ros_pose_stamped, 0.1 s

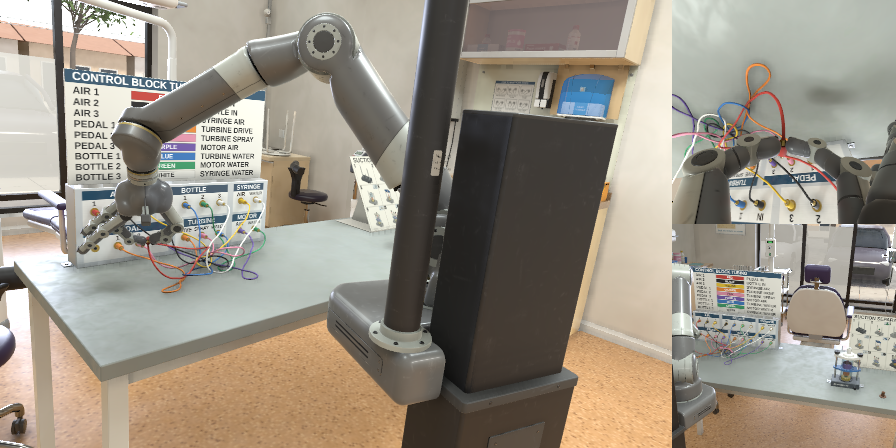R 541 443 946, 41 -8 -91, 12 99 -4, 5, tips 0 -16 157, 30 127 155, 0 12 161, -30 126 156. Base. Camera -573 540 1283, 87 -44 -24, -43 -90 10
pose: {position: {x: 0.5411, y: 0.4431, z: 0.9457}, orientation: {x: 0.053, y: 0.975, z: -0.032, w: 0.212}}
gripper: {position: 0.0049}
thumb: {thumb_x: 0.0000, thumb_y: -0.0160, thumb_z: 0.1573}
index: {index_x: 0.0303, index_y: 0.1266, index_z: 0.1547}
middle: {middle_x: 0.0000, middle_y: 0.0122, middle_z: 0.1614}
ring: {ring_x: -0.0303, ring_y: 0.1258, ring_z: 0.1560}
base: {forward: 0.0000, left: 0.0000, turn_left: 0.000}

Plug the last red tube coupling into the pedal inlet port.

pose: {position: {x: 0.5573, y: 0.4867, z: 0.9386}, orientation: {x: -0.110, y: 0.970, z: -0.002, w: 0.217}}
gripper: {position: 0.0000}
thumb: {thumb_x: 0.0000, thumb_y: -0.0011, thumb_z: 0.1481}
index: {index_x: 0.0303, index_y: 0.1263, index_z: 0.1550}
middle: {middle_x: 0.0000, middle_y: -0.0142, middle_z: 0.1427}
ring: {ring_x: -0.0303, ring_y: 0.1260, ring_z: 0.1558}
